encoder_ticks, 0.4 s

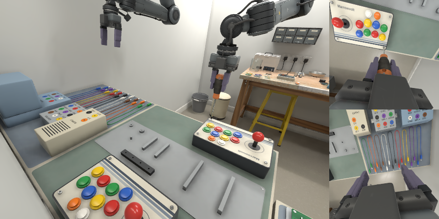R joints -31 -6 8 136 9 -95 -19, 275 -289 325, 17 0 -99, 0 -100 0, 94. L joints -36 23 -5 122 -61 -72 78, 168 234 204, 2 -1 -100, 2 -100 1, 33. Torso joints 755. Base. Camera 753 401 400, -71 -52 -48, -60 80 4
1692,1977,2141,3599,2147,966,1831,94,1635,2306,1996,3432,1359,1228,2940,33,755,0,0,2048

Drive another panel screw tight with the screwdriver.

1692,1977,2142,3601,2147,964,1830,94,1671,2385,1932,3425,1337,1263,3040,23,754,0,0,2048
